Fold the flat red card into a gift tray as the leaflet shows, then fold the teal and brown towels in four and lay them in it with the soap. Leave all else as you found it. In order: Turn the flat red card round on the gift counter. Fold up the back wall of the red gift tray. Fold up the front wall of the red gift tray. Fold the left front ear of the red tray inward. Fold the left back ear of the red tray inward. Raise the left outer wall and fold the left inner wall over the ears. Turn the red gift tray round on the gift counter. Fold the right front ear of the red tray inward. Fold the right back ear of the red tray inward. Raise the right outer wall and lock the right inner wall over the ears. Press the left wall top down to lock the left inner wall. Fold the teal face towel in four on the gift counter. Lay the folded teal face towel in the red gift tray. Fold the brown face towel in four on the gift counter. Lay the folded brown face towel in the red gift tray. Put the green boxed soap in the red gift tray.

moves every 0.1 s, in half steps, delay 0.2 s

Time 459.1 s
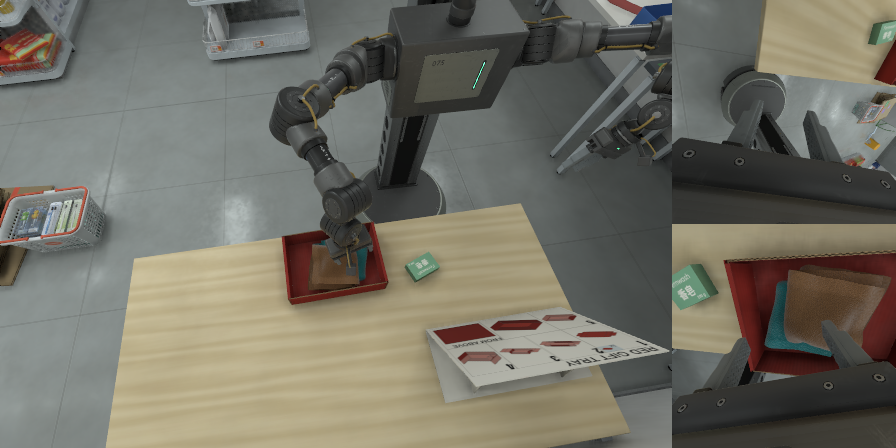C563 R512716335516599506408517466087e474633387 L671696394453588493413453488050e737632452

R591506501496492508511
R592510502496492508500
R595514503496492508500
R594518501496494508500
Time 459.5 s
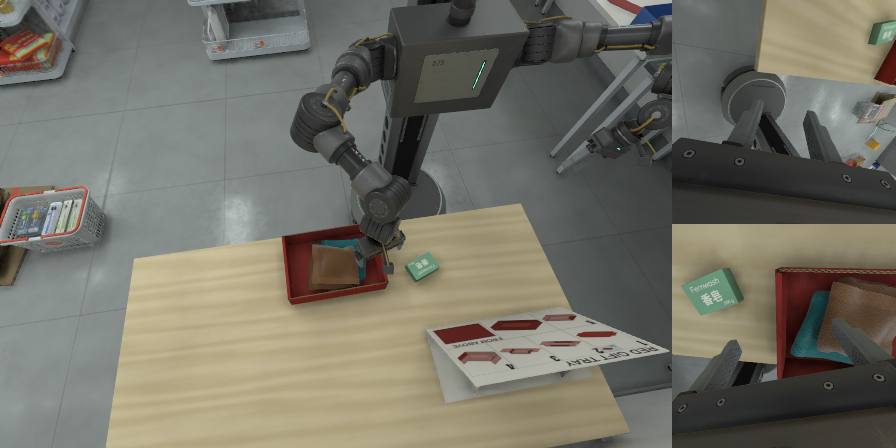C563 R533717334508600504409508459110e491632379 L671696394453588493413453488050e737632452

R592522502495492506500e584504481
R584526501495492506500
R572528503496494505500
R560532502
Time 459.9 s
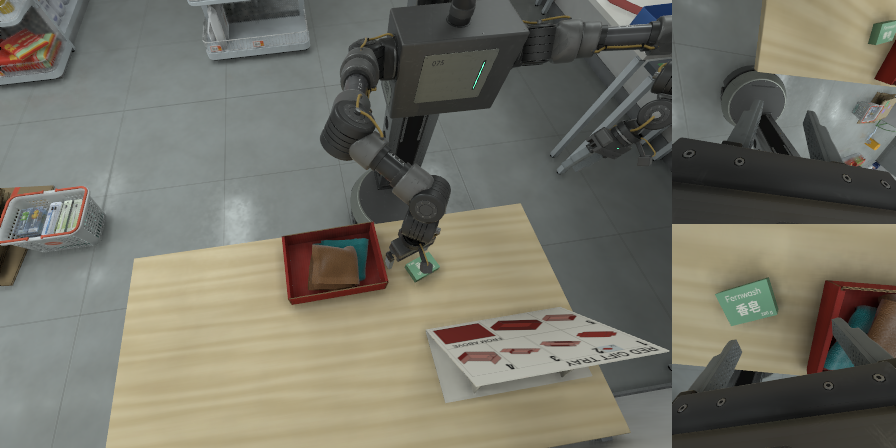C563 R550721334502600501411503455110e504633376 L671696394453588493413453488050e737632452

R547538502498498501500
R534554502
R524566502
R513564500
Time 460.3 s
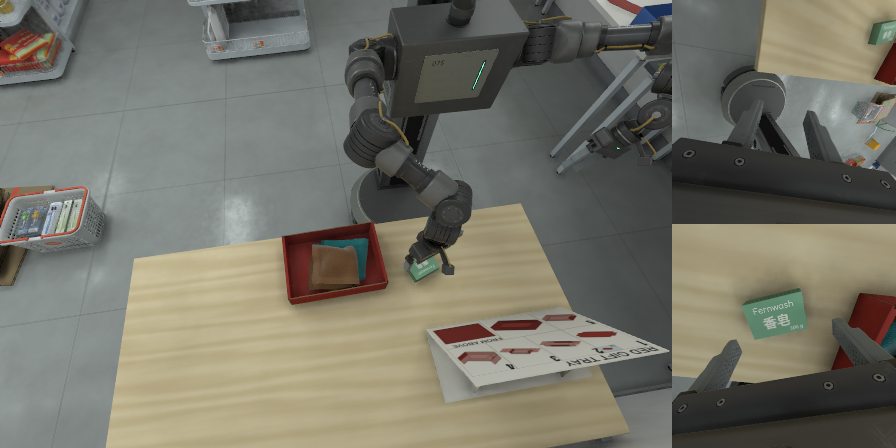C563 R562729335500600500412500453110e518637373 L671696394453588493413453488050e737632452

R504554499
R500544500
R498534501
R498524501
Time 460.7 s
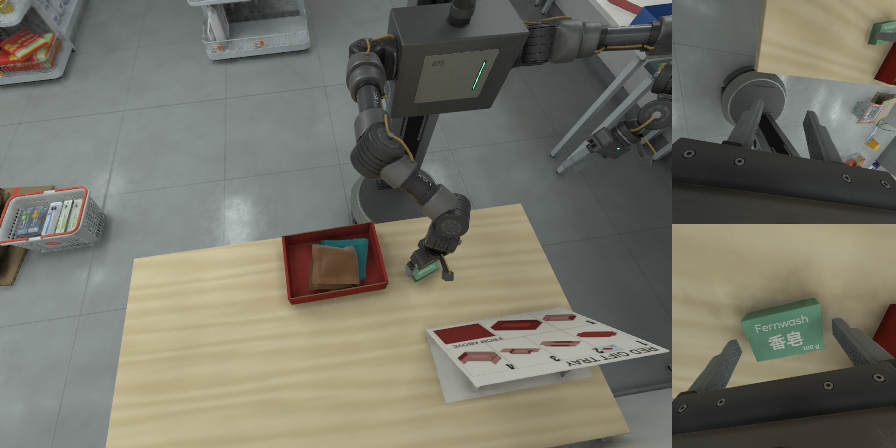C563 R565742335500600500412500452110e522647372 L671696394453588493413453488050e737632452

R500514500
hold
R500500500
hold
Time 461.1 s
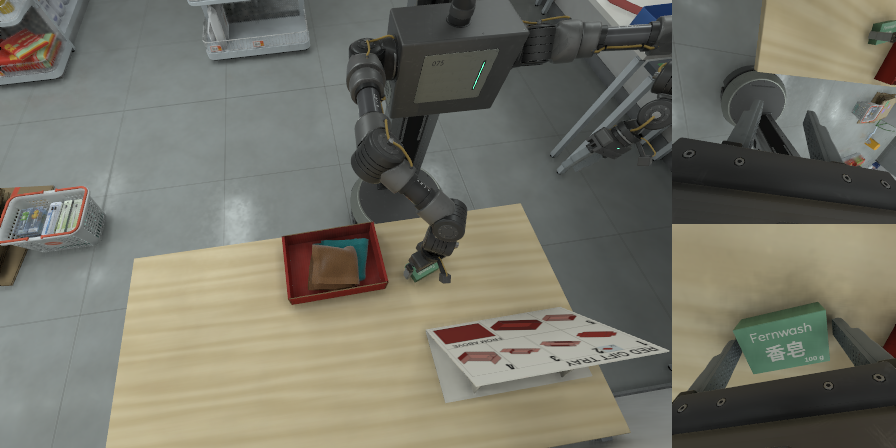C563 R565746335500600500412500453110e522650371 L671696394453588493413453488050e737632452

hold
R500500500500500500497
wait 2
R500500500500500500497
R500500500500500500497
hold
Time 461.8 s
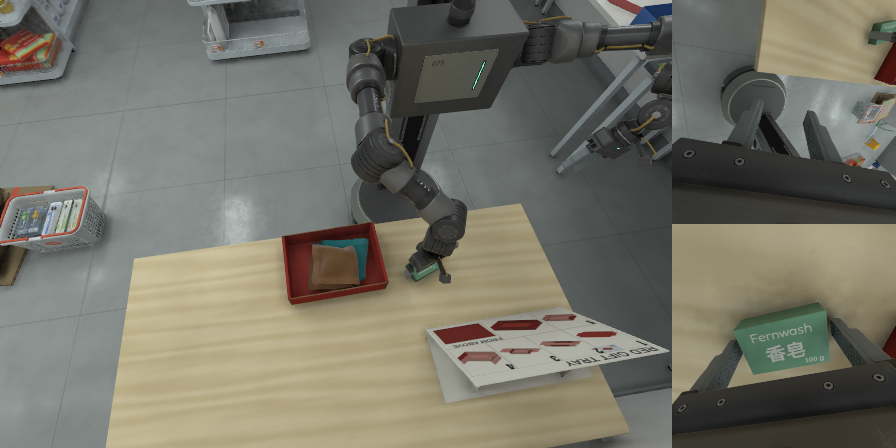C563 R565746335500600500412500453107e522651371 L671696394453588493413453488050e737632452

R498500501500500500497
hold
R500500500500500500497
hold
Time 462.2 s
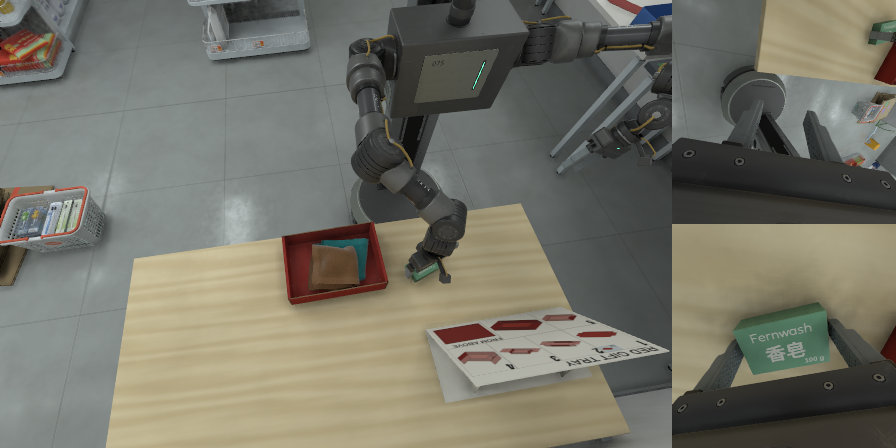C563 R565746335500600500412500453101e522651371 L671696394453588493413453488050e737632452

R500500500500500500497
hold
R500500500500500500497
hold
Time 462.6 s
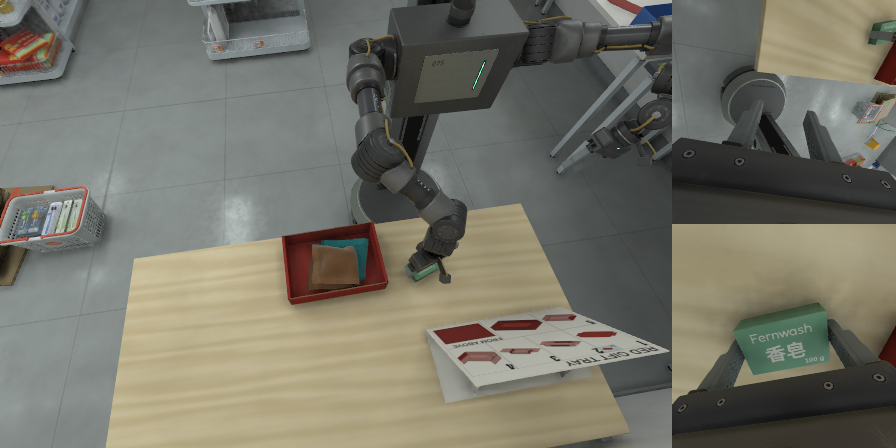C563 R565746335500600500412500453095e523651371 L671696394453588493413453488050e737632452

R500500500500500500497
hold
R500498500500500500497
hold
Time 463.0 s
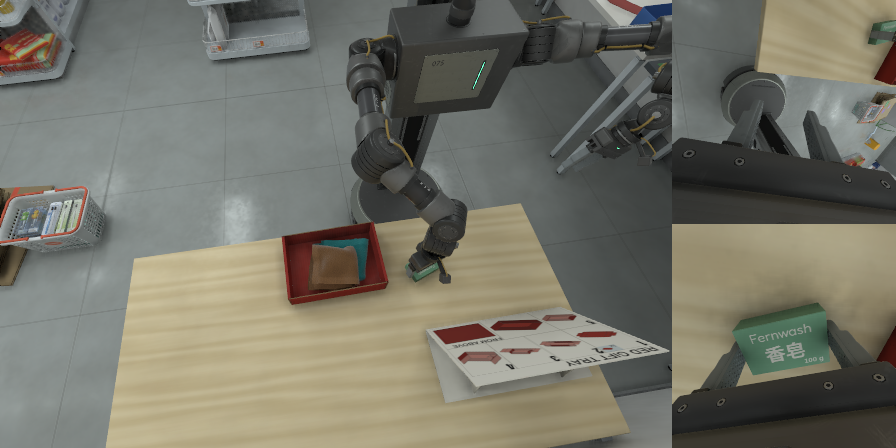C563 R565746335500600500412500453090e523651371 L671696394453588493413453488050e737632452

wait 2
R498496501
R498492501
R500486500500500500497
R500480500
R500472500
R498466501
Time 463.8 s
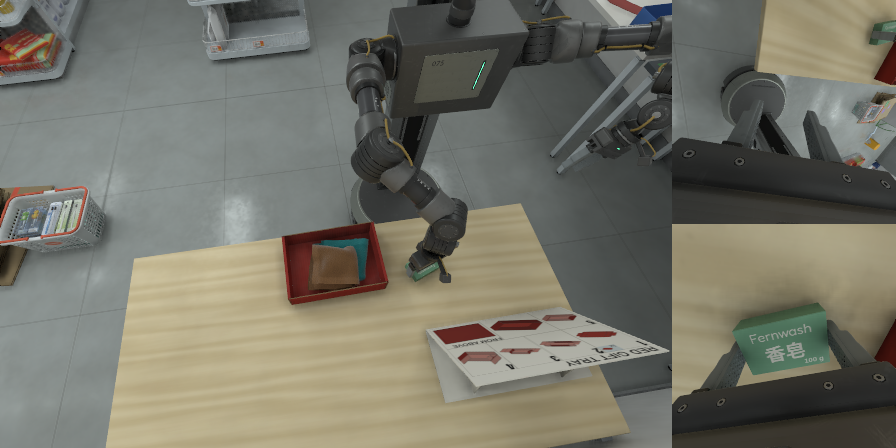C563 R565745335500600500412500453090e522650371 L671696394453588493413453488050e737632452

R498460501
R497454500
R490448500500496500500
R478442501500492500500
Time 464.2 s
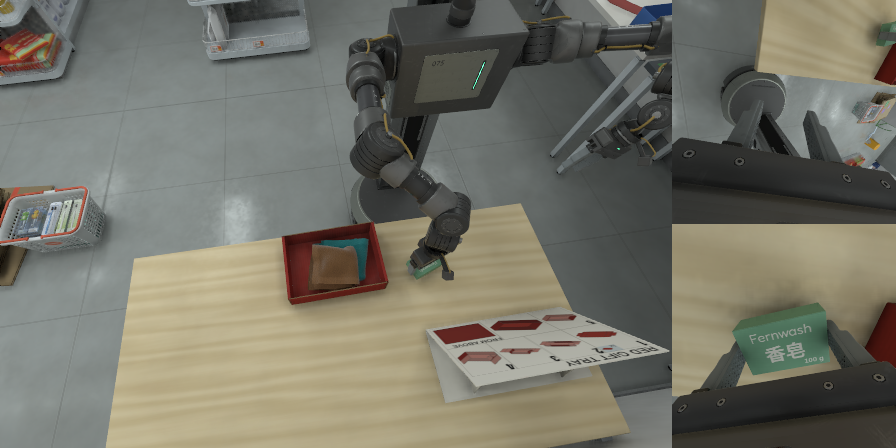C563 R565738335500600500412500453090e521645372 L671696394453588493413453488050e737632452

R463440501502488499500
R452444499500484500500
R446458501500480500500
R444474502500478500500
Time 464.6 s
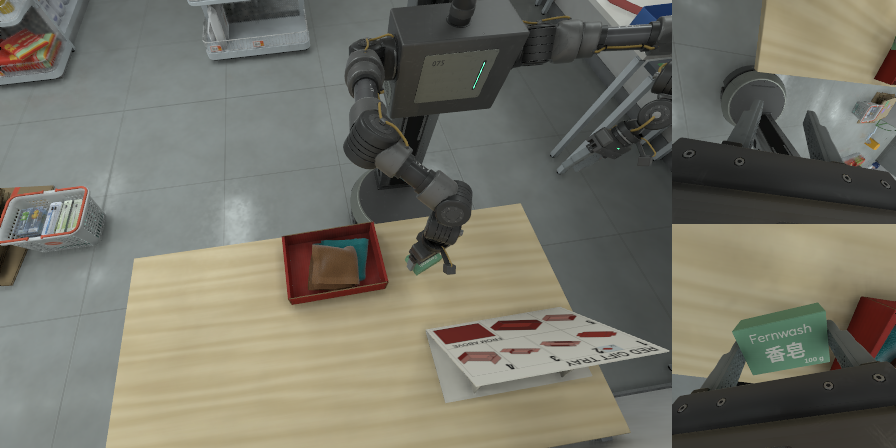C563 R560726335500600500415500448090e516637373 L671696394453588493413453488050e737632452

R442484504500478500500e451478512
R438488504500476500500e451476515
R432490509501474502500
R431490512500472500500
